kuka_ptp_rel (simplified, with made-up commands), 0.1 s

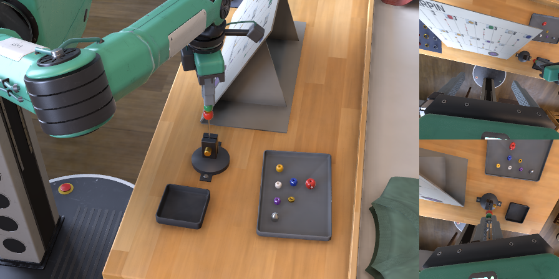R joints 121 42 -113 124 -72 77 55, 457 -162 1032, 0 0 -100, 34 -94 0, 12. L joints 120 31 -81 112 -57 102 -94, 420 80 1219, 0 0 -100, 0 -100 0, 110. Torso joints 605. Camera 652 -1160 1901, -14 70 -70, 99 16 -3

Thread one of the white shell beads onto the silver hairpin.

R: PTP_REL {A1 -0.04, A2 0.10, A3 -0.06, A4 0.14, A5 -0.12, A6 -0.04, A7 0.05}
R: GRIP(29.9)
